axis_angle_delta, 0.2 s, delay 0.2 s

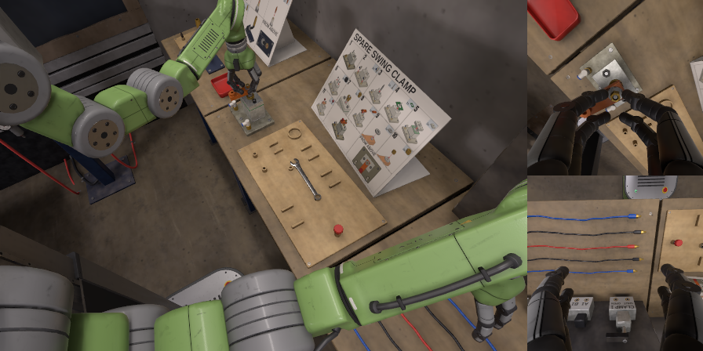R 561 -319 270, 0 0 -100, 0 100 0, 126, tips 18 -74 147, 18 74 147, -18 74 147, -18 -74 147. L 537 460 143, 0 0 -100, 80 -60 0, 18, tips 19 16 147, 18 -17 147, -18 -14 146, -18 14 145. Base. Camera 300 -316 817, 15 53 -83, 88 -46 -14

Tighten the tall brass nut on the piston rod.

right position: 0.0 0.0 0.0; rotation: -0.18 0.98 0.07 0.1
left position: 1.0 0.0 0.1; rotation: 0.00 0.00 1.00 34.7; gripper: 1.8; thumb: -0.1 0.1 0.0; index: 0.0 -0.1 0.0; middle: 0.0 -0.3 0.1; ring: 0.0 0.3 0.1
base: 0.0 0.0 0.0
